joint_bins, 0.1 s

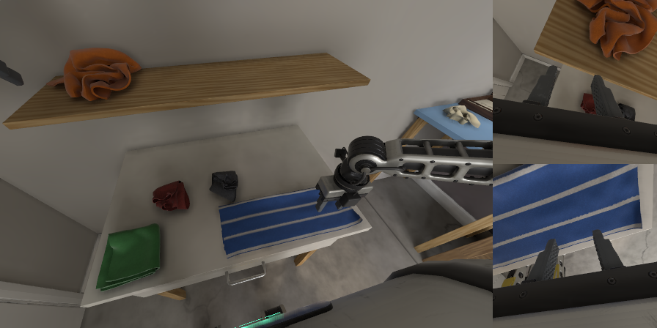R joints 54 80 -82 128 -113 73 59, 293 -311 885, 0 -1 -100, -12 -99 1, 50. L joints 85 62 -52 114 66 -99 51, 495 310 1223, 64 10 -76, 16 -99 0, 50. Torso joints 474. Base. Head -14 49. Camera 116 -19 1344, 64 -16 -75, -25 -97 0

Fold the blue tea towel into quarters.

130 114 130 128 127 137 137 116 128 128 128 128 128 128 128 116 128 128 128 128 128 128
